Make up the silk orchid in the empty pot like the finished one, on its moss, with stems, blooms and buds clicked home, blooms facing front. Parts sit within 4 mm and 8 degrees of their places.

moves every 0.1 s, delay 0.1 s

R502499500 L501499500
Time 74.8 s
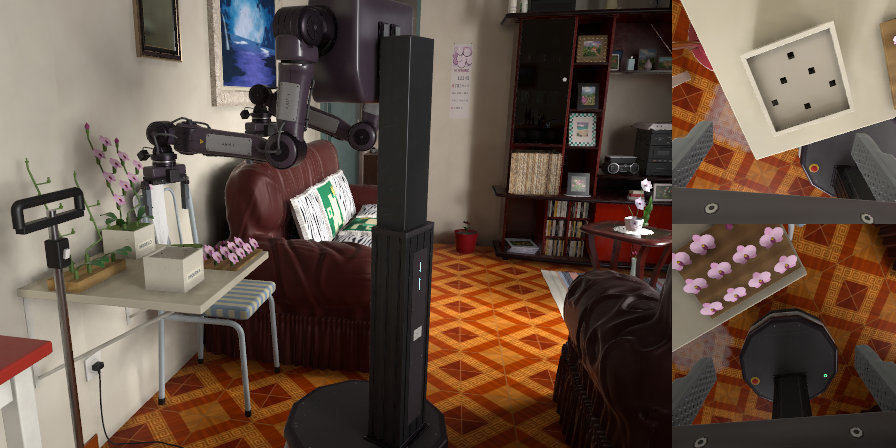C513 R436549700500600500559500581110e520526690 L379575621500600500560500580110e467529599

R504499504501500502500 L503497495
R508499509503500504500 L506495487
R516500518505500507500 L511492476
R523499527507500510500 L516488465
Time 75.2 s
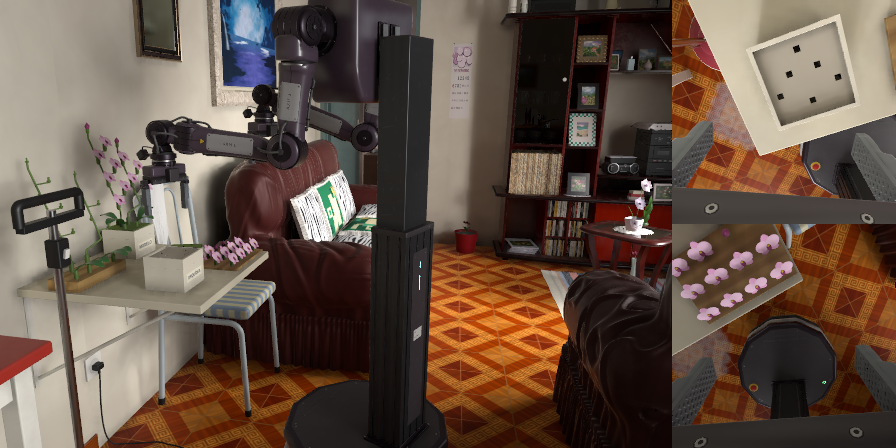C513 R439549704494600504559500581110e526527692 L381574615500600500559500580110e470529597

R528499533508500511500 L518486460
R530499536508500510500 L517487460
R530499536507500509500 L514489466
R529499536505500507500 L510492475
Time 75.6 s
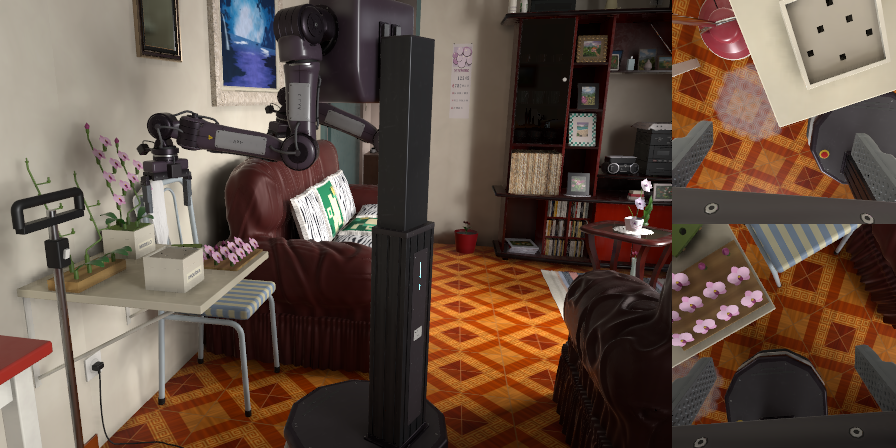C513 R451548720479596516559500581110e545529695 L388568598500600500560500580110e477529597

R529499535504500505500 L505496486
R529500533503500504500 L502498495
R525500527502500503500 L501499499
R518500518
